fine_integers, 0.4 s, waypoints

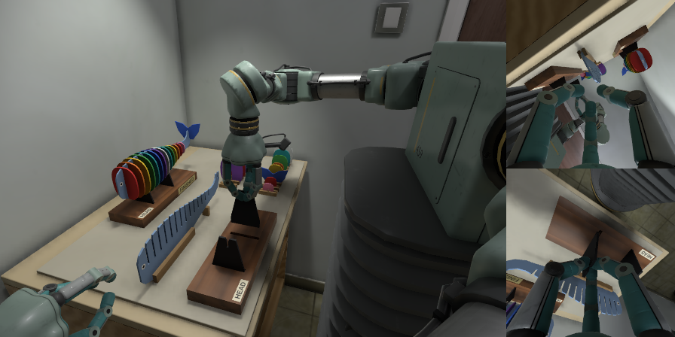R 420 -68 149, 0 -1 -100, 1 100 -1, 0, tips 0 -9 146, 5 4 145, -5 5 146. L 562 218 118, 0 -93 -36, 100 0 0, 23, tips 0 20 147, 17 -10 147, -16 -9 147. Base. Camera 252 441 472, 25 -86 -43, -96 -29 1
42034,-6770,14946,-153,-31383,150,0,0,-889,14615,523,442,14503,-464,452,14552,56179,21765,11816,14760,14725,-10149,2274,0,1965,14685,1688,-979,14664,-1646,-940,14659,0,0,0

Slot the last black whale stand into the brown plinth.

42029,-4565,13653,-151,-31409,86,3569,0,1969,12611,-2534,-1512,11570,2610,-1454,11577,56185,21766,11856,14757,14717,-10141,2316,0,1961,14699,1747,-957,14674,-1672,-967,14673,3,-1,1
